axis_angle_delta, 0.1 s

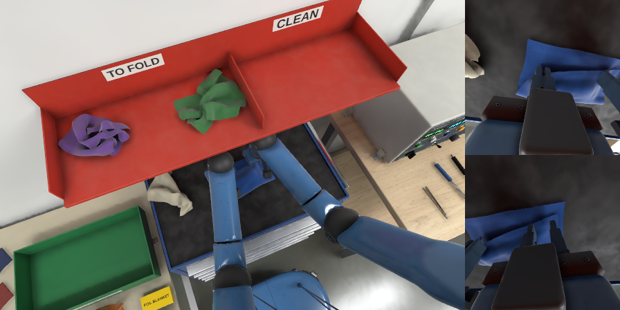R 628 -63 45, 17 0 -98, 9 -100 2, 30. L 604 81 46, 17 0 -98, 8 -100 1, 5. Base. Camera 238 157 991, 42 -14 -90, -37 -93 -2

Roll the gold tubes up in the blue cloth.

right position: -0.1 -0.9 0.2; rotation: -0.08 -0.14 0.99 3.0
left position: -0.4 0.0 0.5; rotation: 0.10 -0.92 -0.39 3.9; gripper: 0.5
